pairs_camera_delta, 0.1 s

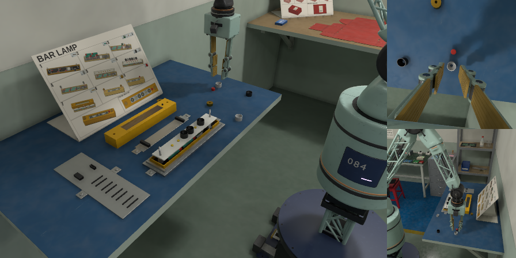R 110 -245 1313, 0 82 58, -80 -34 48, 40. Base. Camera 1408, 0 -82 -58

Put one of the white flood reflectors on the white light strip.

position x=+0 y=+4 z=+3 rotation rx=+0.3 ry=+0.0 rz=-0.1 | base forward=+0 left=+0 turn_left=+0.0
